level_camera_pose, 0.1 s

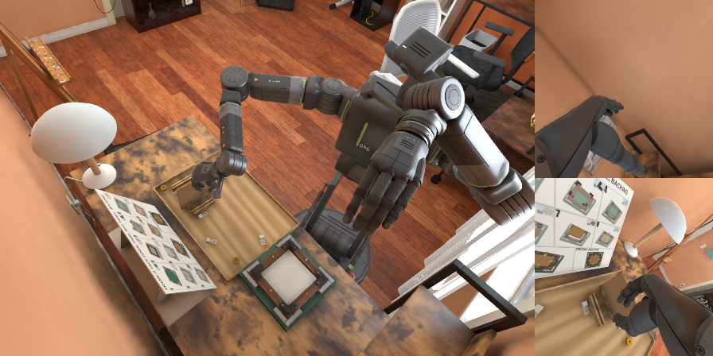R -138 971 650, 4 99 12, -97 0 25, 18, tips 15 31 124, 24 64 125, 6 64 125, -10 40 66, -21 39 59. L 184 435 267, -33 81 -49, 46 59 67, 96, tips 15 12 123, 21 -106 124, 4 -106 125, -13 -107 122, -28 -104 102. Base. Camera 1145, 7 81 59, 100 -8 0
R465743412504599512403500525018t500500500i500500500m500500500r500500500l500500500 L546609317467581451546559567096t500500500i500500500m500500500r500500500l500500500 B500500500

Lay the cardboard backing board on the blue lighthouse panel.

R460743415507599514409501541018i500499500m501500500
